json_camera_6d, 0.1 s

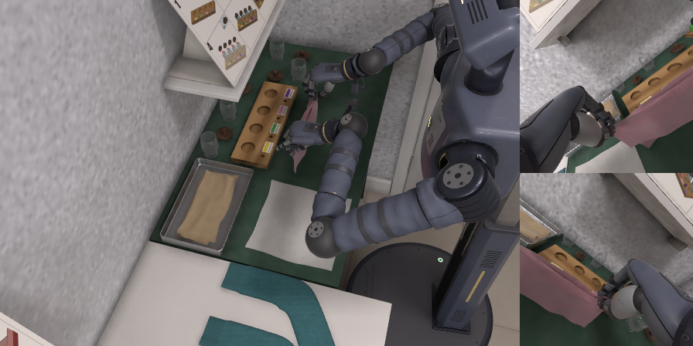R 163 -236 1710, -25 53 81, -94 -35 -7, 0, tips 15 38 124, 21 51 126, 4 55 125, -13 47 121, -28 49 109. L 101 -76 1589, -24 50 83, 90 43 0, 0, tips 15 -37 124, 21 -50 125, 4 -52 124, -13 -47 122, -28 -90 109. Base. Camera 1372, -5 -61 -79
{"right": {"position": [0.163, -0.236, 1.710], "rotation": [-0.245, 0.774, -0.584, -0.936, -0.346, -0.065], "gripper": 0.000, "thumb": [0.015, 0.038, 0.124], "index": [0.021, 0.051, 0.126], "middle": [0.004, 0.055, 0.125], "ring": [-0.013, 0.047, 0.121], "little": [-0.028, 0.049, 0.109]}, "left": {"position": [0.101, -0.076, 1.589], "rotation": [0.360, -0.747, 0.559, 0.900, 0.435, 0.002], "gripper": 0.000, "thumb": [0.015, -0.037, 0.124], "index": [0.021, -0.050, 0.125], "middle": [0.004, -0.052, 0.124], "ring": [-0.013, -0.047, 0.122], "little": [-0.028, -0.090, 0.109]}, "base": [0.000, 0.000, 0.000]}

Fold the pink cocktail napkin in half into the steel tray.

{"right": {"position": [0.163, -0.236, 1.710], "rotation": [-0.245, 0.774, -0.584, -0.936, -0.346, -0.065], "gripper": 0.000, "thumb": [0.016, 0.046, 0.121], "index": [0.020, 0.044, 0.123], "middle": [0.004, 0.055, 0.124], "ring": [-0.013, 0.047, 0.121], "little": [-0.028, 0.050, 0.109]}, "left": {"position": [0.101, -0.076, 1.589], "rotation": [0.360, -0.747, 0.559, 0.900, 0.435, 0.001], "gripper": 0.000, "thumb": [0.016, -0.045, 0.121], "index": [0.020, -0.043, 0.123], "middle": [0.004, -0.052, 0.124], "ring": [-0.013, -0.047, 0.122], "little": [-0.028, -0.090, 0.109]}, "base": [0.000, 0.000, 0.000]}
